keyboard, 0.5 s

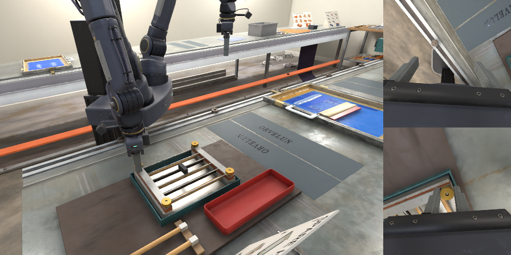R -187 470 618, 0 100 0, -26 0 97, 26. L 150 213 1110, 0 100 0, -13 0 -99, 110. Base. Camera 544, -1 48 88, 100 3 0

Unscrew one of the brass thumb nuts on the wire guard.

R> q64 x26
